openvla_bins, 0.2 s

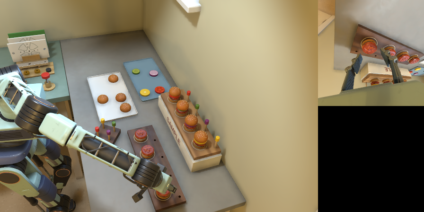R 17 299 1085, 20 37 91, -86 -37 34, 68. Base. Camera 1044, 4 -73 -69

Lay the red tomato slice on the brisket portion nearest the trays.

129 99 114 127 127 128 126 128 128 128
